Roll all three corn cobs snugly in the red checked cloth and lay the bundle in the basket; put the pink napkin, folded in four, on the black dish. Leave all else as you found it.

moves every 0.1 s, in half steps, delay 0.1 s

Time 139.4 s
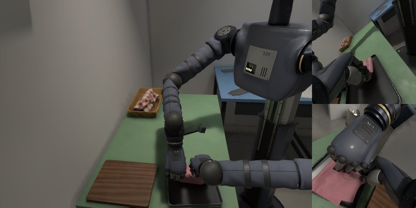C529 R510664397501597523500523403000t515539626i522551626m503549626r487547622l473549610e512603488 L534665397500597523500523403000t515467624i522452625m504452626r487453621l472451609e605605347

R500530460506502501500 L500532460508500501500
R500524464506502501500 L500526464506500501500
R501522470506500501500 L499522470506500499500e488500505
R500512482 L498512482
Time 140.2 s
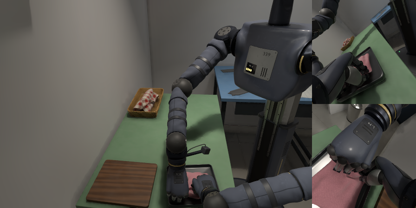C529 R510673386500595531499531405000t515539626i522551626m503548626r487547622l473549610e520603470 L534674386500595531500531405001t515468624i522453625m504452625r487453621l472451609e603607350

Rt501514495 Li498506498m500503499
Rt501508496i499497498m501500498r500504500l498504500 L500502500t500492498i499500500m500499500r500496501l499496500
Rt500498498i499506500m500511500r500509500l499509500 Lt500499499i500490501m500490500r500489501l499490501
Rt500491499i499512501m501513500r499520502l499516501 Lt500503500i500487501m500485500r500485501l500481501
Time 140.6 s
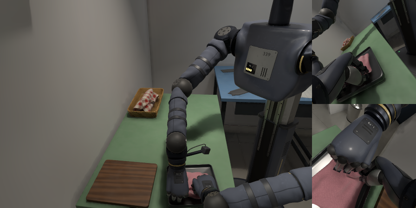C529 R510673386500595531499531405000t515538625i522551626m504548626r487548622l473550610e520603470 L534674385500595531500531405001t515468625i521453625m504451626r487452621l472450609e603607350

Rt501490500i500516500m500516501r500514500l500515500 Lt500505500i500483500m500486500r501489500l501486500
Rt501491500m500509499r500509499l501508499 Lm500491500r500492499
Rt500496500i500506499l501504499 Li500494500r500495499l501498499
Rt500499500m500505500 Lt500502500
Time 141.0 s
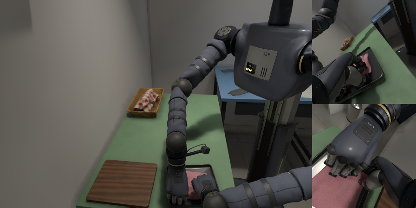C529 R510673386500595531499531405019t515529625i521564626m504562625r487565622l472566610e520603470 L534674386500595531500531405019t515470624i521436625m504436625r488438622l472433610e603608350

Rm500505501
Lt500502500
R500498498m500505502 L500498500
R500476498m500505502 L500476500
R498452502m500504501 L500452498
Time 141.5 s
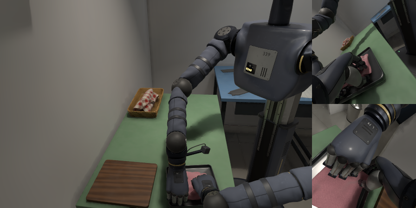C529 R510673386500595530499530405023t515528625i521566626m504565625r487566621l473568609e520603471 L534674386500595531500531405023t515472624i521435625m504434625r487434621l473433609e603607350

R493444525496502500500m500499500e464480540 L499444492498498500500t500499500
R487450550492504501500 L501450488496496498500
R479458585486508499500m500497500 L500456482492492499500
R471464608480510500500 L499462474488490499500
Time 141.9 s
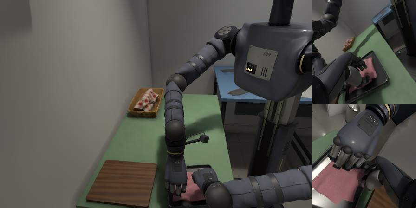C529 R509663390500596527498527404024t515528625i521566626m504567626r487566621l473568609e513600479 L534663384500596529501529404023t515472624i521435625m504434625r487434621l473433609e606603345

R470466618480512502500 L499464468488488499500
R470466618480512502500 L501464468488488499500
R470466618480510500500 L500464466488490499500
R470466618480510500500e511474648 L501464468488490499500
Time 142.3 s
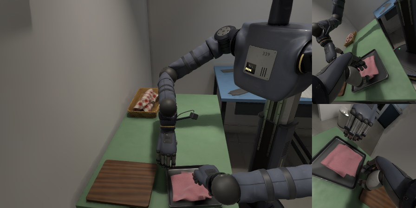C529 R502655414500599512489512401023t515528625i521566626m504566626r487566621l473568609e507601512 L534655377499598520510520403022t515472624i521435625m504434625r487434621l473433609e610598341

R470468616480510502500 L501466470488490499500
R473470609480510502500 L499468470490490499500
R479476589484508502500 L500474476492490499500
R484482562490506499500 L500482484494494499500e505478489
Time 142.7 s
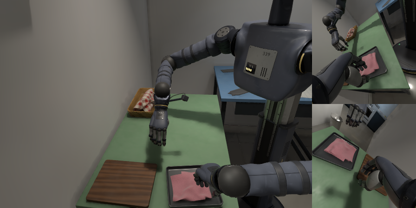C529 R496647439498600496482496402023t515528625i521566626m504565626r487566621l473568609e512594543 L534648369498599511518511402022t515472624i521435625m504434625r487434621l473433609e613593337

R491492529496504498500 L501492490e501486494
L499498494
hold
R500500500
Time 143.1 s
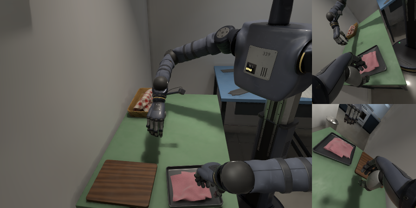C529 R494645447498600491479491403023t515528625i521566626m504565626r487566621l473568609e515590552 L534645367498600508520508402022t515472624i521435625m504434625r487434621l473433609e614590336

hold
hold
hold
hold
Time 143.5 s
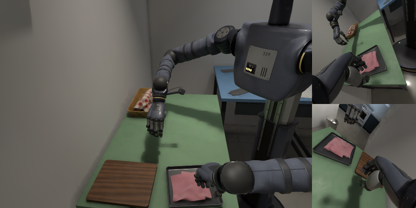C529 R494645447499600491479491403023t515528625i521566626m504565626r487566621l473568609e515590552 L534645367498600508520509402022t515472624i521435625m504434625r487434621l473433609e614590336

hold
hold
hold
hold
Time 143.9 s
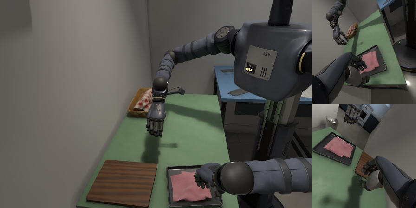C529 R494645447499600491479491403023t515528625i521566626m504565626r487566621l473568609e515590552 L534645367498600508520509402022t515472624i521435625m504434625r487434621l473433609e614590336

hold
hold
hold
hold
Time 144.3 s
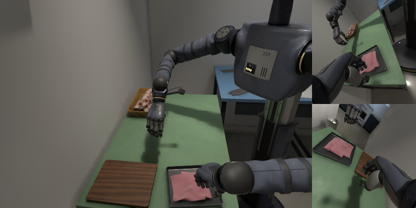C529 R493645447499600491479491403023t515528625i521566626m504565626r487566621l473568609e515590552 L534645367498600508520509402022t515472624i521435625m504434625r487434621l473433609e614590336

done
